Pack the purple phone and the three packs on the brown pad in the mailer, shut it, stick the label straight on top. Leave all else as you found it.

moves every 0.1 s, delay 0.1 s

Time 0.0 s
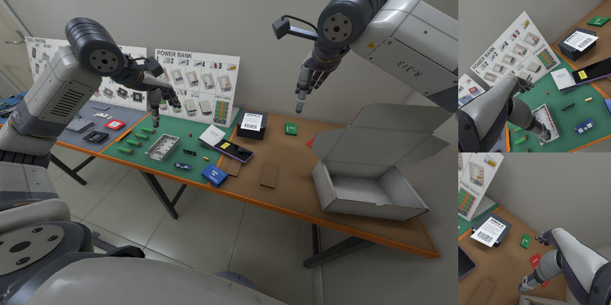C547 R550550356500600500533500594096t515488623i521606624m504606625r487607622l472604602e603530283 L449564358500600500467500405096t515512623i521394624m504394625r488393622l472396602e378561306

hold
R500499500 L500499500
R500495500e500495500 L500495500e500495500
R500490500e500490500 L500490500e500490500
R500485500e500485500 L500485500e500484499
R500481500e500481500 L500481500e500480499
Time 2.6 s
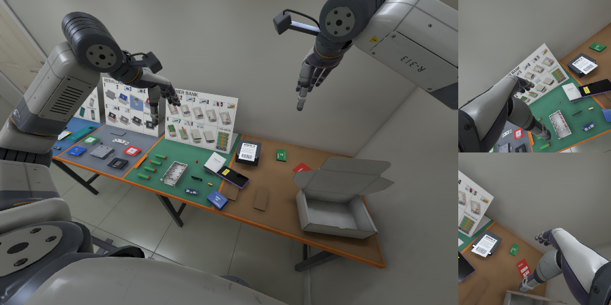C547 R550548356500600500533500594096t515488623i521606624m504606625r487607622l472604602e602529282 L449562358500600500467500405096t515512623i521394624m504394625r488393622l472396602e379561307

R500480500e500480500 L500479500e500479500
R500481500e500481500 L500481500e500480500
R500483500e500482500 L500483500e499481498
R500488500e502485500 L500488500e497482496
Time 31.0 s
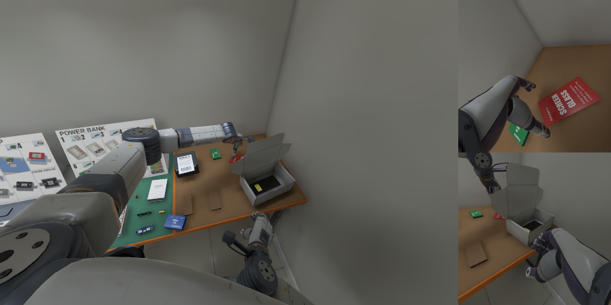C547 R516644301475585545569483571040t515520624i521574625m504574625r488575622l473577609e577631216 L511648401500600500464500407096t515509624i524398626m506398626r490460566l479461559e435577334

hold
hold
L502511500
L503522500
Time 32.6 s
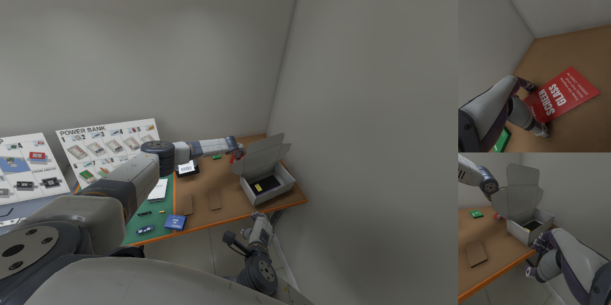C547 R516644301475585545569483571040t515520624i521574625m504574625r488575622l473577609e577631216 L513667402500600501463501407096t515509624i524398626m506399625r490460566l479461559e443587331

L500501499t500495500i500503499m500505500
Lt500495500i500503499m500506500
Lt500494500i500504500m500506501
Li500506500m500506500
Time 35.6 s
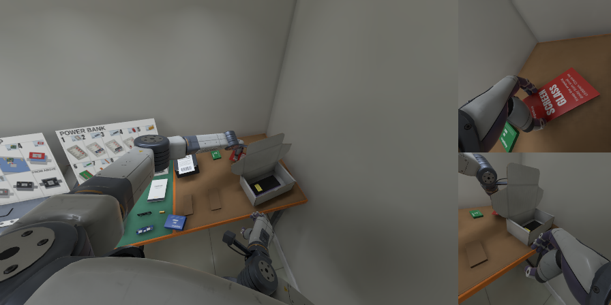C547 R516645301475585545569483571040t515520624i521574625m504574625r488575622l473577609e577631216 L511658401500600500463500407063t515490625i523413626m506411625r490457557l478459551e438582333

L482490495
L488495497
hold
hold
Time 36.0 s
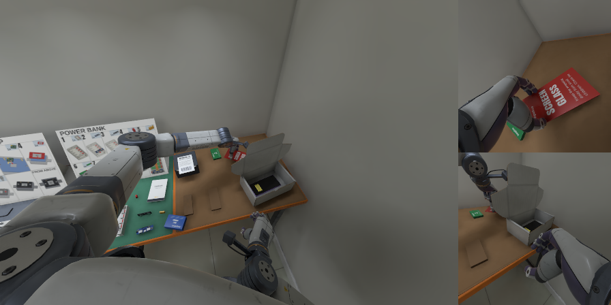C547 R516645301475585545569483571040t515520624i521574625m504574625r488575622l473577609e577631216 L505653399500600500463500407063t515490625i523413626m506411625r490458557l478459551e430579333

hold
hold
L489497495
L478493491500499500500
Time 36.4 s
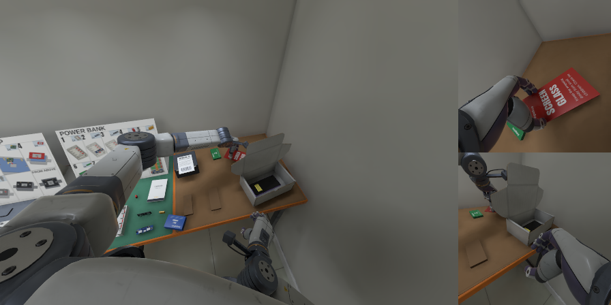C547 R516645301475585545569483571040t515520624i521574625m504574625r488575622l473577609e577631216 L505653399500600500463500407063t515490625i523413626m506411625r490458557l478459551e430579333

L465489487
L458486482500499500500e455487489
L454486478500498500500e452485485
L455486475499498500500
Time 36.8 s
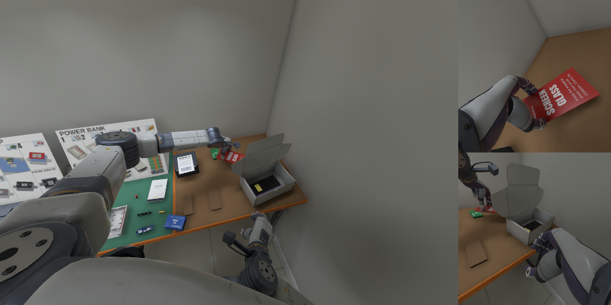C547 R516644301475585545569483571040t515520624i521574625m504574625r488575622l473577609e577631216 L490648393500600501465501406063t515490625i523414626m506411625r490458557l478459551e410574328

L457486472499497500500
L461487468499497500500
L464489463500496500500
L467490460500496500500
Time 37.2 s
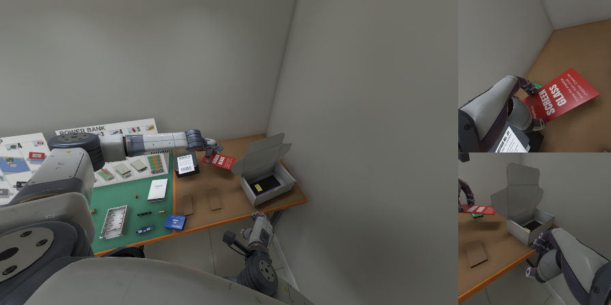C547 R516644301475585545569483571040t515520624i521574625m504574625r488575622l473577609e577631216 L472643381500600500469500405063t515490625i523414626m506411625r490458557l478459551e392569318

L473491456499494500500
L480493452499493500500e476489477
L490496449499492500500
L499498449499492500500
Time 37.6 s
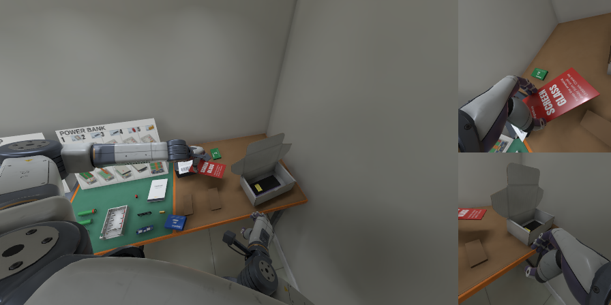C547 R516644301475585545569483571040t515520624i521574625m504574625r488575622l473577609e577631216 L462639362500600501478501403063t515490625i523414626m506411625r490458557l478459551e381565308

L510501450499491501500
L520502454500491501500
L532504460499490500500
L540505468499489500500e541531530
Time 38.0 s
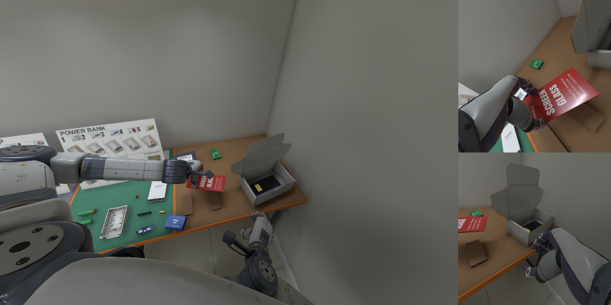C547 R516645301475585545569483571040t515520624i521574625m504574625r488575622l473577609e577631216 L466639342500600501490501400063t515490625i523414626m506411625r490458557l478459551e385572310

L548506477499488500500e554534535
L551506485500488501500e562535532
L553505494500489501500e565532526
L554505500500489500500e567527521
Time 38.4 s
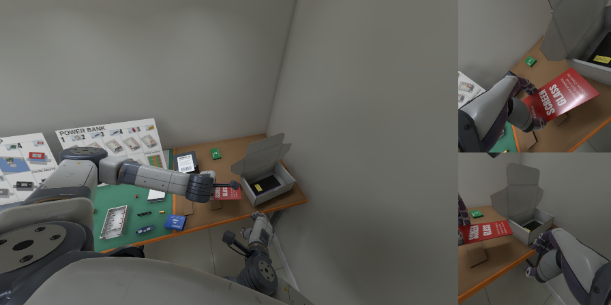C547 R516645301475585545569483571040t515520624i521574625m504574625r488575622l473577609e577631216 L485642333500600500508500400063t515490625i523414626m506411625r490458557l478459551e409586322

L551503507500489500500
L549502511500490500500
L545501514500491500500
L543501516500492500500
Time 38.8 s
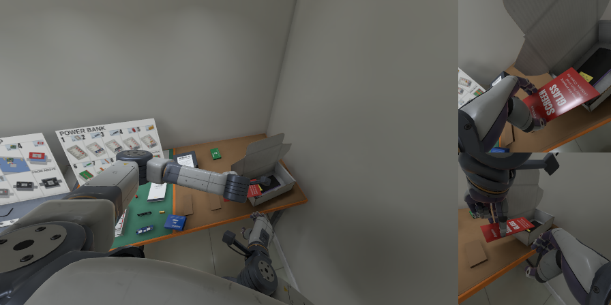C547 R516644301475585545569483571040t515520624i521574625m504574625r488575622l473577609e577631216 L504643335500600500521500402063t515490625i523414626m506411625r490458557l478459551e427592326

L541500519500493500500e545501504
L540499521500493500500e543497503
L540499522501493500500e543496501
L538499520501494500500
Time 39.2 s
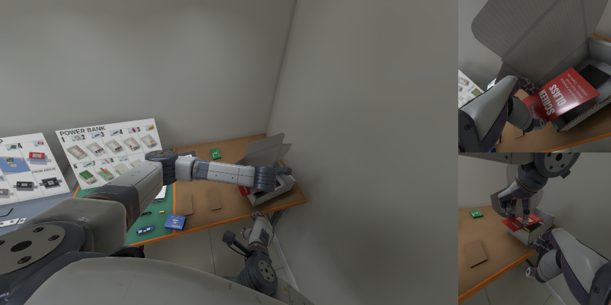C547 R516645301475585545569483571040t515520624i521574625m504574625r488575622l473577609e577631216 L524643344499600499533500406063t515490625i523414626m506411625r490458557l478459551e452593327

L532499517501495499500
L524499513500496499500
L513500507
hold
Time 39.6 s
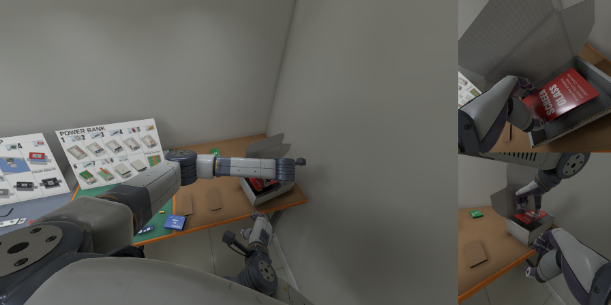C547 R516645301475585545569483571040t515520624i521574625m504574625r488575622l473577609e577631216 L536643350500600499540500408063t515490625i523414626m506411625r490458557l478459551e463592326

L499500500501500500500
L499500500
L500500500
L500505500
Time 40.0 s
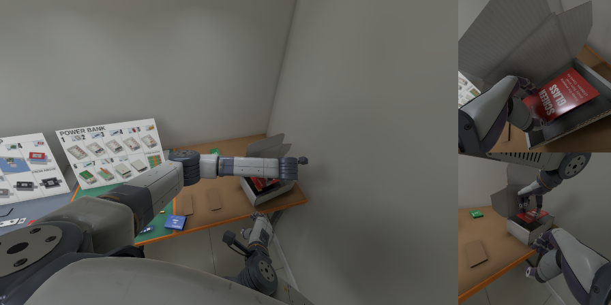C547 R516645301475585545569483571040t515520624i521574625m504574625r488575622l473577609e577631216 L536643350500600500540500408063t515490625i523414626m506411625r490458557l478459551e463592326

L500516501
L500526501
L500532500e501510493
L500532500e502510493
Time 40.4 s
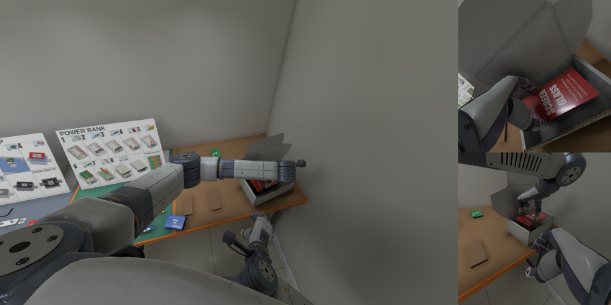C547 R516645301475585545569483571040t515520624i521574625m504574625r488575622l473577609e577631216 L536648351499600500540500408063t515490625i523414626m506411625r490458557l478459551e463594325

L499528500e501509494
L499521500
L500516500
L500511499t501487499i500506500m500507499
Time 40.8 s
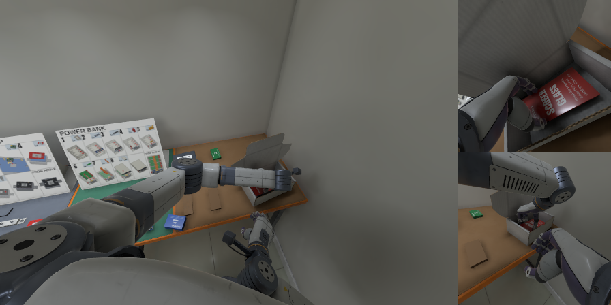C547 R516644301475585545569483571040t515520624i521574625m504574625r488575622l473577609e577631216 L536661351499600500540500408063t515490625i523414626m506411625r490458557l478459551e465598322

Lt501498501i500499501m500501500r500501503l500500502
L500501500t500511500i500491500m500493500r500501504l500501503
Lt500515499i500488499m500491500r500502508l501502507
Lt500517499i500488499m500491500r500501506
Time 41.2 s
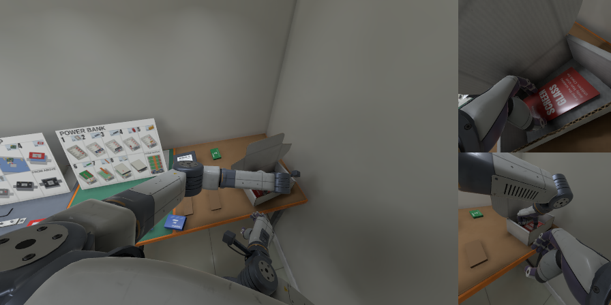C547 R516644301475585545569483571040t515520624i521574625m504574625r488575622l473577609e577631216 L536663351500600500540500408072t515494625i524408626m506407625r490459560l478459554e465599321

Lt500509499i500495499m500496500r500501505
Lt500502500l500500502
Li500501500
hold
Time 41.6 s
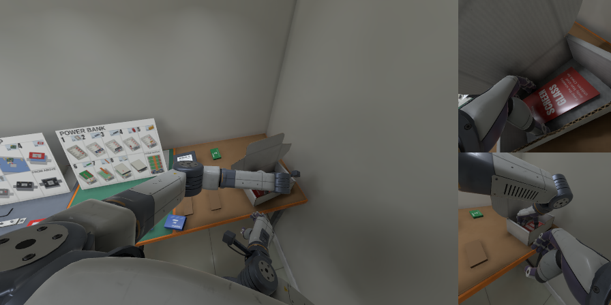C547 R516644301475585545569483571040t515520624i521574625m504574625r488575622l473577609e577631216 L536663351500600500540500408089t515505624i524401625m506402626r490460566l478461560e465599321

Lt500499500
hold
Lm500498499
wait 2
L500493500
L500484500m500499500
L500472501
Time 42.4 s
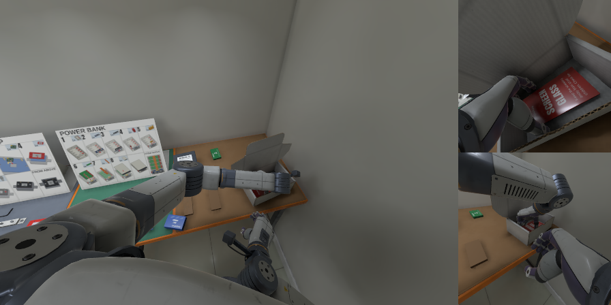C547 R516644301475585545569483571040t515520624i521574625m504574625r488575622l473577609e577631216 L536661350500600500540500408090t515505624i524401625m506401625r490460566l478461560e464598322

L499464500t500504499i500496500m500495500e495486510
L494461496m500494500e491485512
L486463491t500504500e484488511
L472477482e472497507
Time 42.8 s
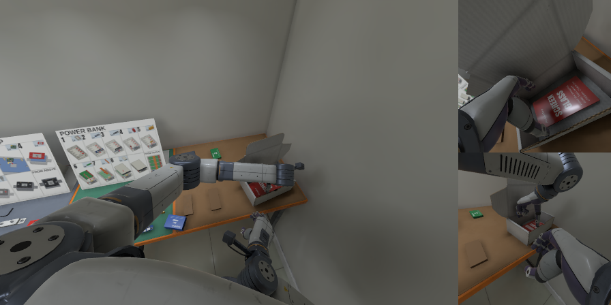C547 R516644301475585545569483571040t515520624i521574625m504574625r488575622l473577609e577631216 L534646350500600501540501408096t515508624i524397625m506396625r490460566l478461560e460593326

L460489475m500501500
L453498470499501500500
L451499470m500502500
L451500473e454503496
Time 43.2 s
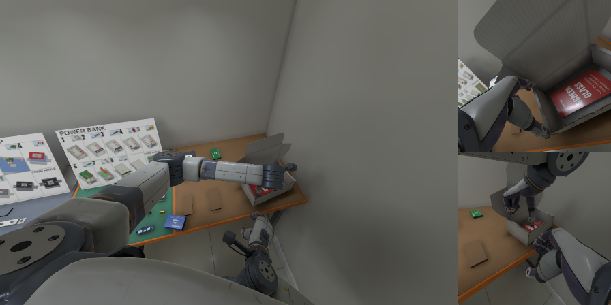C547 R516644301475585545569483571040t515520624i521574625m504574625r488575622l473577609e577631216 L518641340500600500539500408096t515510624i524397625m506396625r490460566l478461560e443595326

L450500477e453497496
L448500487499501501500e449492495
L447502498e445488493
L452503514499502500500
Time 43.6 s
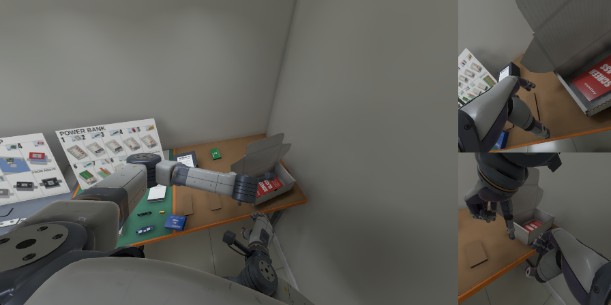C547 R516645301475585545569483571040t515520624i521574625m504574625r488575622l473577609e577631216 L500641333500600500538500408096t515510624i524397625m506397625r490460566l478461560e428594325

L460503527
L471504540
L480504548500501501500
L488504554500502501500e489485502
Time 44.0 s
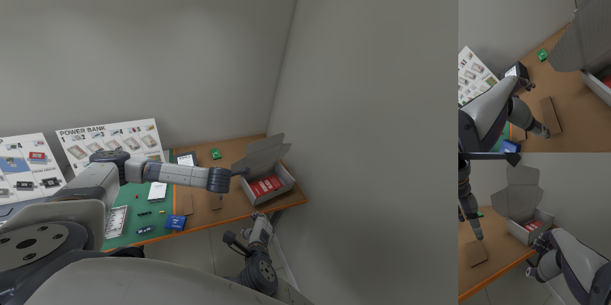C547 R516644301475585545569483571040t515520624i521574625m504574625r488575622l473577609e577631216 L482643345500600499537499407096t515510624i524397625m506397625r490460566l478461560e408585322

L493504556e499487506
L497504557500501500500e507491508
L500504557e511495508
L502504557500501499500e516497509
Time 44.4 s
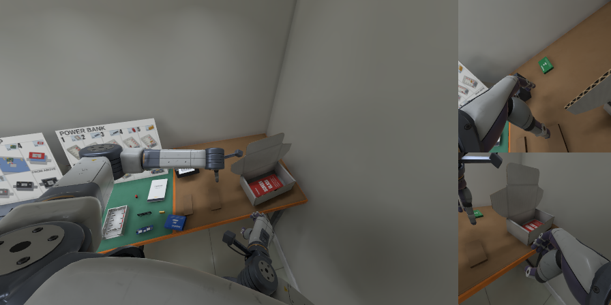C547 R516644301475585545569483571040t515520624i521574625m504574625r488575622l473577609e577631216 L480644365499600499535499406096t515510624i524397625m506397625r490460566l478461560e408582324

L503505556e519498510
L504504557501501500500e523498511
L504504555501502500500e527498512
L503504554
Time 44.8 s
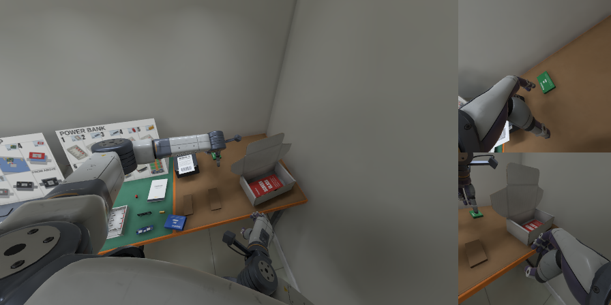C547 R516645301475585545569483571040t515520624i521574625m504574625r488575622l473577609e577631216 L481646389500600498533498406096t515510624i524397625m506397625r490460566l478461560e416581328

L500504551501501500500
L495503539501502500500
L490501525
L491501511
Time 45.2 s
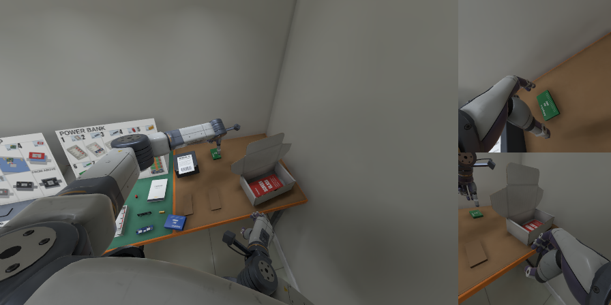C547 R516644301475585545569483571040t515520624i521574625m504574625r488575622l473577609e577631216 L479647410500600498531498405096t515510624i524397625m506397625r490460566l478461560e427580332

hold
hold
hold
hold
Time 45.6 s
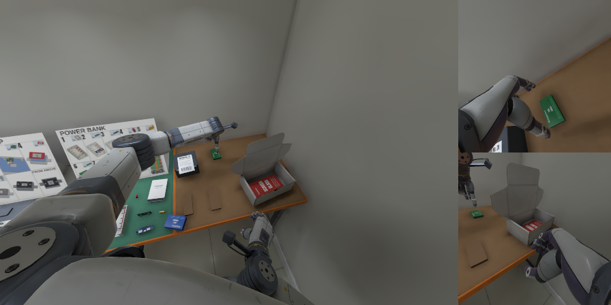C547 R516644301475585545569483571040t515520624i521574625m504574625r488575622l473577609e577631216 L478648412500600499531499405096t515510624i524397625m506397625r490460566l478461560e427580332

hold
L500510500
L500520500499500500500
L500528500
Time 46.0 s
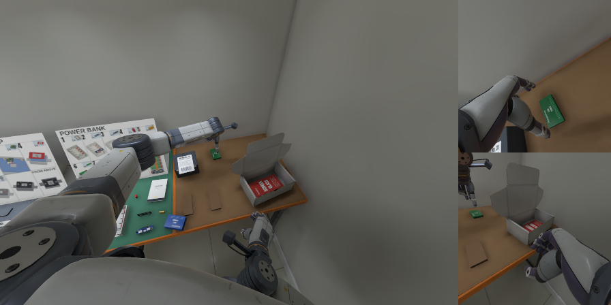C547 R516644301475585545569483571040t515520624i521574625m504574625r488575622l473577609e577631216 L478650412500600499531499405096t515510624i524397625m506397625r490460566l478461560e429582331

L501528501
L500526500
L500521500
L499518500e508505499
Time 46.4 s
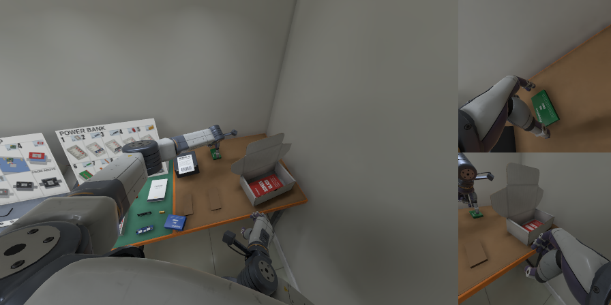C547 R516644301475585545569483571040t515520624i521574625m504574625r488575622l473577609e577631216 L478660412500600498531498405096t515510624i524397625m506397625r490460566l478461560e432586330

L500515500
L500508501
L501504500
hold
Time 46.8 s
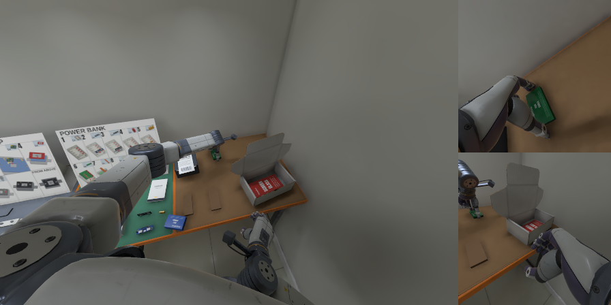C547 R516645301475585545569483571040t515520624i521574625m504574625r488575622l473577609e577631216 L478666412500600498531498405096t515510624i524397625m506397625r490460566l478461560e435588330

Lt500493500i500504500m500506500
hold
Lt500494501i500504500m500506501
Lt500494501i500504500m500506501
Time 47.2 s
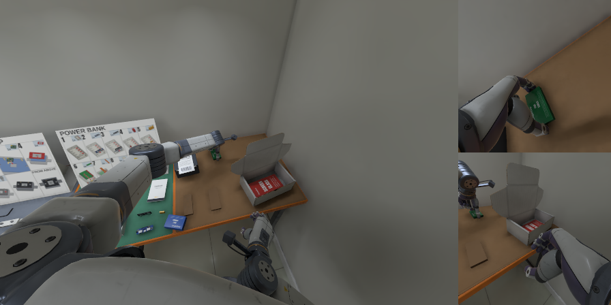C547 R516645301475585545569483571040t515520624i521574625m504574625r488575622l473577609e577631216 L478666412500600498531498405087t515503624i523401625m506401625r490460566l478461560e435588330

Lt500494500i500505500
Lt500497500i500504500m500505500
Lt501500500i500501500m500501500
Lt500494501i500503501m500503500r500500498l501500499
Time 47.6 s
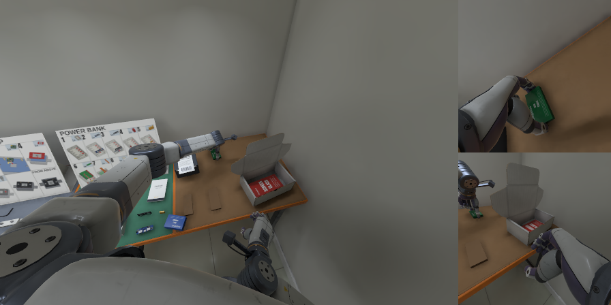C547 R516645301475585545569483571040t515520624i521574625m504574625r488575622l473577609e577631216 L478666412500600498531499405082t515501624i524405625m506404625r490460566l478461560e435588330

Lt501487501i500505501m500505500r500500497l501500497
Lt500485501i500507501m500507500r500500497
Lt500486501i500508501m500508500r500500497l501500497
Lm500509500r500500497
Lr500500497l500500498
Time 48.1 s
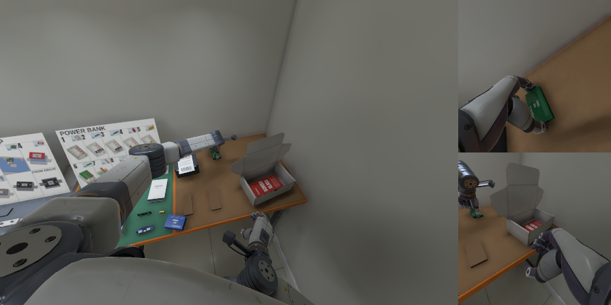C547 R516645301475585545569483571040t515520624i521574625m504574625r488575622l473577609e577631216 L478666412500600498531499405079t515499625i524405626m506404625r490460562l479461556e435588330

Lr500500497l500500498
hold
Lr500499497l500499498
hold
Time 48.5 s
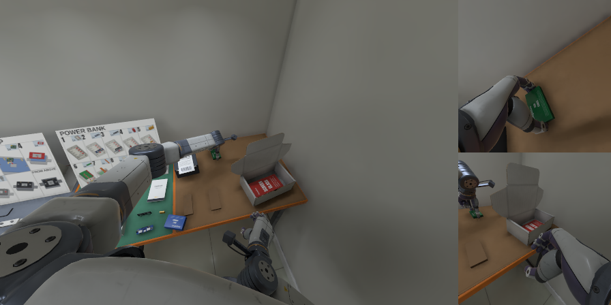C547 R516645301475585545569483571040t515520624i521574625m504574625r488575622l473577609e577631216 L478666412500600498531499405079t515499625i524405626m506405625r490460559l479461554e435588330

hold
L500497500t501486500r500499499l500499498
L500491500
L500481499
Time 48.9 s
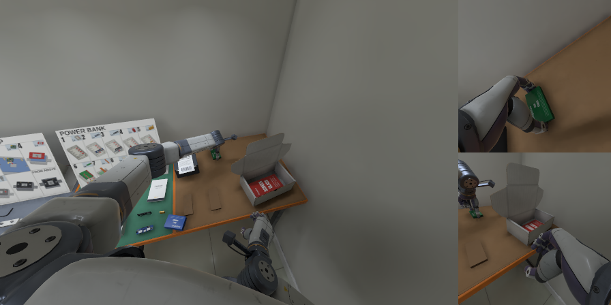C547 R516645301475585545569483571040t515520624i521574625m504574625r488575622l473577609e577631216 L478665412500600498531498405079t515499625i524405626m507405625r490459557l478459551e434587330

L500472497m500507500r499499499l500499500
L501471486
L503478468500501500500
L504485454500502500500e465493493
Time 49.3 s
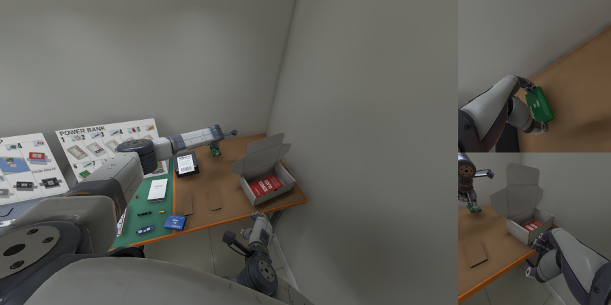C547 R516645301475585545569483571040t515520624i521574625m504574625r488575622l473577609e577631216 L479655408500600498531499405079t515499625i524405626m507405625r490458556l478458551e429584330

L503489447
L503492446500501500500
L502493445
L502493445499502500500
